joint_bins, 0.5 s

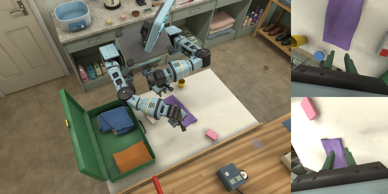R joints 123 7 -79 50 -78 87 -148, 640 -3 108, -8 37 -93, 19 -91 -38, 32. L joints 138 9 -95 107 -73 92 109, 387 2 103, -3 17 -99, 21 -96 -17, 32. Torso joints 320. Base. Camera 1115 -432 1240, -54 22 -81, 42 91 -3

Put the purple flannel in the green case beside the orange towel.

130 130 122 150 121 119 191 97 131 151 135 150 133 128 124 109 128 128 128 128
